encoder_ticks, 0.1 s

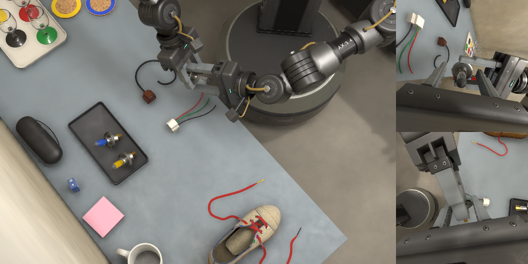R joints -41 129 26 115 -26 14 83, 533 -326 149, 32 41 -85, 90 -42 13, 44. L joints 83 -19 -88 40 -33 38 139, 535 -322 150, -24 -90 -37, -28 -30 91, 66. Torso joints 666. Camera 1116 -280 1327, -35 -2 -94, -9 100 1
1578,3511,2341,3354,1755,2212,2996,44,2988,1827,1045,2500,1673,2479,3633,66,666

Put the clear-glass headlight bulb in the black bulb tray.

1581,3505,2336,3354,1754,2213,2988,31,2998,1896,1059,2591,1666,2461,3650,106,667
